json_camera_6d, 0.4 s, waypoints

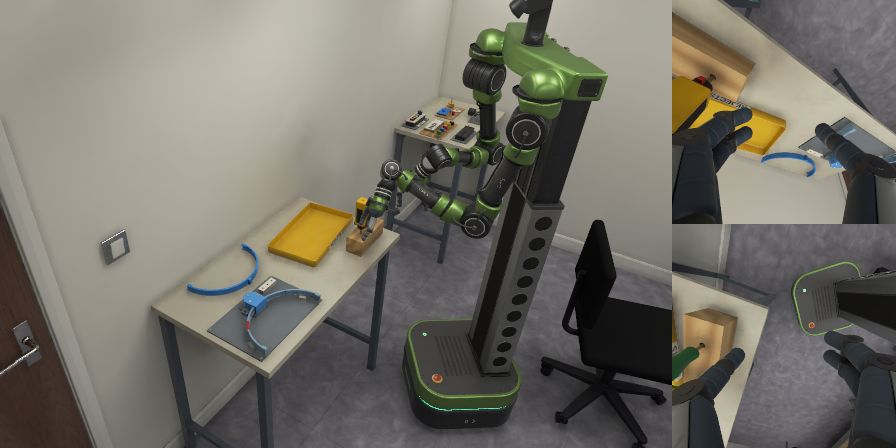R 310 -77 2109, -4 82 56, 99 10 -7, 87, tips 0 -53 146, 12 52 146, -12 52 146. L 105 20 1918, -38 74 55, -6 58 -81, 69, tips 0 44 145, 12 -43 147, -12 -43 147. Base. Camera 2132, 4 -82 -57
{"right": {"position": [0.310, -0.077, 2.109], "rotation": [0.118, -0.557, 0.822, 0.992, 0.102, -0.074], "gripper": 0.087, "thumb": [0.000, -0.053, 0.146], "index": [0.012, 0.052, 0.146], "middle": [-0.012, 0.052, 0.146]}, "left": {"position": [0.105, 0.020, 1.918], "rotation": [0.924, 0.340, 0.176, -0.057, 0.578, -0.814], "gripper": 0.069, "thumb": [0.000, 0.044, 0.145], "index": [0.012, -0.043, 0.147], "middle": [-0.012, -0.043, 0.147]}, "base": [0.000, 0.000, 0.000]}

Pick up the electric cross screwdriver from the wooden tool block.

{"right": {"position": [0.310, -0.076, 2.109], "rotation": [0.118, -0.557, 0.822, 0.992, 0.101, -0.074], "gripper": 0.087, "thumb": [0.000, -0.053, 0.146], "index": [0.012, 0.052, 0.146], "middle": [-0.012, 0.052, 0.146]}, "left": {"position": [0.152, -0.030, 1.969], "rotation": [0.820, 0.404, -0.406, -0.561, 0.420, -0.713], "gripper": 0.069, "thumb": [0.000, 0.044, 0.145], "index": [0.012, -0.043, 0.147], "middle": [-0.012, -0.043, 0.147]}, "base": [0.000, 0.000, 0.000]}
